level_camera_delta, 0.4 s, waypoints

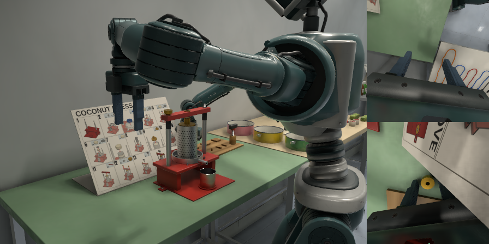R 20 470 1338, 0 100 0, -96 0 26, 42. L -133 183 755, 0 100 0, 70 0 -71, 70. Base. Camera 485, 0 24 97, 100 0 0

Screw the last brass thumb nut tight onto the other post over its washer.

R500500500500500500479 L500500500 B500500500
